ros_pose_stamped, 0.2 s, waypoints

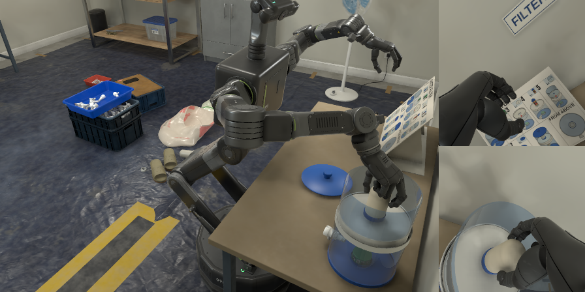R 540 -270 275, -1 -1 -100, 97 -26 -1, 57, tips 15 11 124, 23 82 125, 6 83 125, -10 41 65, -22 39 59. L 412 391 376, 35 -1 -94, -94 0 -35, 38, tips 15 -21 124, 21 -73 125, 4 -74 125, -12 -73 122, -28 -76 109. Base. Camera 558 -1103 940, -45 70 -56, 85 52 -3
right_pose: {position: {x: 0.5398, y: -0.2705, z: 0.2746}, orientation: {x: -0.794, y: -0.608, z: 0.007, w: 0.001}}
right_gripper: {position: 0.0568}
right_thumb: {thumb_x: 0.0151, thumb_y: 0.0107, thumb_z: 0.1245}
right_index: {index_x: 0.0234, index_y: 0.0822, index_z: 0.1253}
right_middle: {middle_x: 0.0062, middle_y: 0.0828, middle_z: 0.1252}
right_ring: {ring_x: -0.0099, ring_y: 0.0405, ring_z: 0.0647}
right_little: {little_x: -0.0217, little_y: 0.0392, little_z: 0.0589}
left_pose: {position: {x: 0.4116, y: 0.3908, z: 0.3759}, orientation: {x: -0.695, y: 0.698, z: -0.127, w: 0.121}}
left_gripper: {position: 0.0375}
left_thumb: {thumb_x: 0.0154, thumb_y: -0.0209, thumb_z: 0.1243}
left_index: {index_x: 0.0208, index_y: -0.0733, index_z: 0.1252}
left_middle: {middle_x: 0.0036, middle_y: -0.0735, middle_z: 0.1249}
left_ring: {ring_x: -0.0122, ring_y: -0.0734, ring_z: 0.1215}
left_little: {little_x: -0.0276, little_y: -0.0760, little_z: 0.1091}
base: {forward: 0.0000, left: 0.0000, turn_left: 0.000}

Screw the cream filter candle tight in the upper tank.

right_pose: {position: {x: 0.5400, y: -0.2700, z: 0.2744}, orientation: {x: -0.652, y: -0.758, z: 0.004, w: 0.005}}
right_gripper: {position: 0.0553}
right_thumb: {thumb_x: 0.0152, thumb_y: 0.0120, thumb_z: 0.1245}
right_index: {index_x: 0.0234, index_y: 0.0811, index_z: 0.1253}
right_middle: {middle_x: 0.0063, middle_y: 0.0817, middle_z: 0.1252}
right_ring: {ring_x: -0.0100, ring_y: 0.0406, ring_z: 0.0660}
right_little: {little_x: -0.0215, little_y: 0.0392, little_z: 0.0594}
left_pose: {position: {x: 0.4113, y: 0.3904, z: 0.3760}, orientation: {x: -0.695, y: 0.697, z: -0.127, w: 0.121}}
left_gripper: {position: 0.0374}
left_thumb: {thumb_x: 0.0155, thumb_y: -0.0208, thumb_z: 0.1243}
left_index: {index_x: 0.0208, index_y: -0.0728, index_z: 0.1252}
left_middle: {middle_x: 0.0036, middle_y: -0.0736, middle_z: 0.1249}
left_little: {little_x: -0.0277, little_y: -0.0761, little_z: 0.1091}
base: {forward: 0.0001, left: 0.0001, turn_left: 0.000}
